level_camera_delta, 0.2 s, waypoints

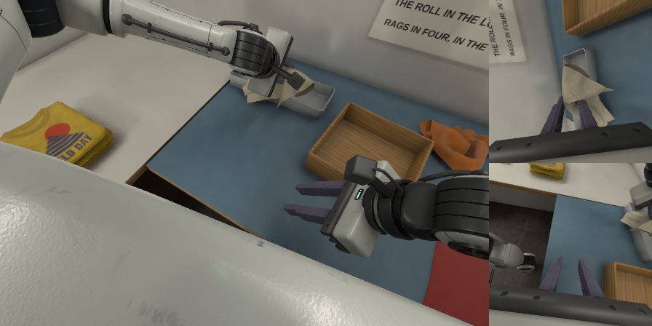R 105 405 167, -42 81 40, 58 -9 81, 39. L 115 378 528, 42 62 66, -34 78 -52, 29. Base. Head 22 58. Camera 510, 0 85 53, 100 0 0

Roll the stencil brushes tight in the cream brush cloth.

R502500499 L487500503500498499494 B500500488
